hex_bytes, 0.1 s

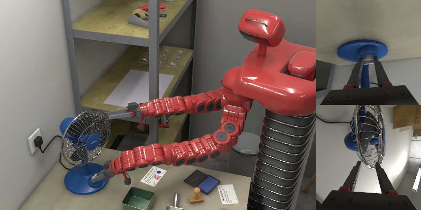R -210 951 1432, -90 -10 -42, 43 -27 -86, 44. L -274 1222 1325, -69 67 28, -38 -1 -92, 31. Camera 1276, 0 53 85, 100 -1 0

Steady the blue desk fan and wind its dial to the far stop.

8018037FF7FF8008007567F58047F984F7FB8436D4
